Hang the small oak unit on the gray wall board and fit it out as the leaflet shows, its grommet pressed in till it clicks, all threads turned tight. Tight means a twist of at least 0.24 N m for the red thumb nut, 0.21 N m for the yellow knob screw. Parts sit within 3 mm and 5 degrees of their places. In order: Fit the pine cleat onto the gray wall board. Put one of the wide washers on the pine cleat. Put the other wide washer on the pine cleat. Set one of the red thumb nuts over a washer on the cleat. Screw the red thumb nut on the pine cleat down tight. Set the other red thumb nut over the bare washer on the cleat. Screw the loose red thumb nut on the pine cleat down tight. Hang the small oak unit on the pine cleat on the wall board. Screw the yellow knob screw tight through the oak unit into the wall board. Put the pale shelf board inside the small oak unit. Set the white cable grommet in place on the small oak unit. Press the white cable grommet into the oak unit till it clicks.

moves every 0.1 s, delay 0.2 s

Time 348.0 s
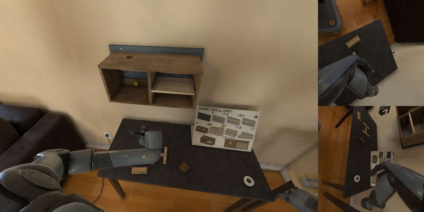C542 R626651280546586520441513579044t517505623i527588625m506544575r487540566e603583168 L475656369484525596521406528036t517480624i526427624m506427624r487460567e414605296 E523542

L500499500
hold
hold
hold
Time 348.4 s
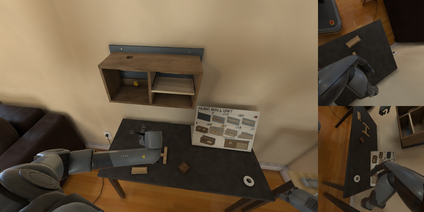C542 R626651280546586520441513579044t517505623i527588625m506544575r487540566e603583168 L475656369484525596521406528036t517480624i526427624m506427624r487460567e414605296 E523542

B501500501
B506500508
B515500522
R500501503 L500501502500499500500 B526501539
B535502553
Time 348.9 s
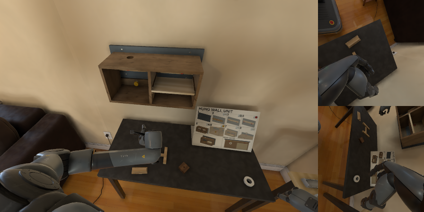C541 R626651280546586520441513579044t517505623i527588625m506544575r487540566e605583171 L476655369484524596521406527036t517480624i526427624m506427624r487460567e414605298 E523542

R500501506 L499503504 B542502562
B547503566
B549503570
B548503569
